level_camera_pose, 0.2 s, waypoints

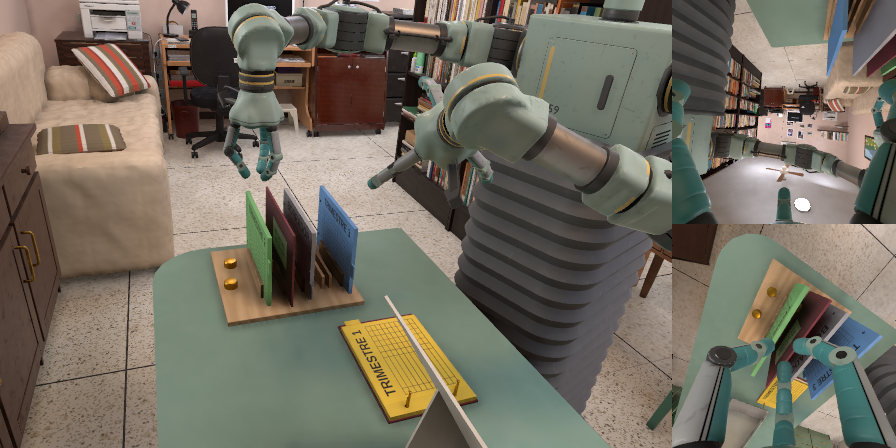R -124 338 859, 0 100 0, 94 0 34, 25, tips 0 -21 147, 18 10 147, -17 10 147. L 161 241 748, -5 50 87, -80 49 -33, 142, tips 0 104 131, 90 -52 132, -90 -52 133. Base. Camera 567, 3 46 89, 100 -7 0
R469585465500600500594500534025t500500500i500500500m500500500 L540560437495550587420549467142t500500500i500500500m500500500 B500500500

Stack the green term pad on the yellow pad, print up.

R469594465500600500594500534025m500500499
